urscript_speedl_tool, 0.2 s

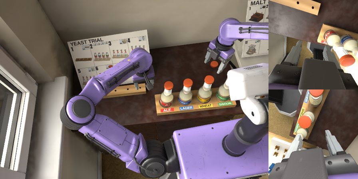R 258 911 585, -12 99 -9, -62 0 79, 64. L -58 962 531, 0 100 0, 99 0 16, 60. Base. Camera 1193, -10 88 47, 99 11 0

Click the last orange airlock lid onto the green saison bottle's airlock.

speedl(in_tool([-0.207, 0.130, -0.034, -0.13, -0.10, 0.78]), a=5) # right
rq_move(81) # right
speedl(in_tool([0.000, 0.000, 0.000, 0.00, 0.00, 0.00]), a=5) # left
rq_move(92) # left
set_base([0.000, 0.000, 0.00])
